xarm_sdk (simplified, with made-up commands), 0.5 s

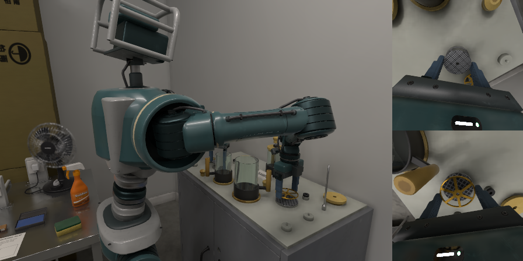R 516 -162 57, 0 0 -100, 100 6 0, 80. L 482 248 55, 0 0 -100, -55 84 0, 62. Base. Camera -146 -695 487, 46 86 -23, 88 -48 -2
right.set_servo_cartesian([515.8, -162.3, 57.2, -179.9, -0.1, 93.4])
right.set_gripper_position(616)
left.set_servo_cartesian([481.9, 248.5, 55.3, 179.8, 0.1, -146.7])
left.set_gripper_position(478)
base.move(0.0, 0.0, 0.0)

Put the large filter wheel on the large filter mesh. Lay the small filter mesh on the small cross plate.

right.set_servo_cartesian([517.9, -162.8, 45.2, -179.9, -0.1, 93.4])
right.set_gripper_position(538)
left.set_servo_cartesian([481.9, 248.5, 43.4, 179.8, 0.0, -146.7])
left.set_gripper_position(438)
base.move(-0.1, 0.0, 0.0)
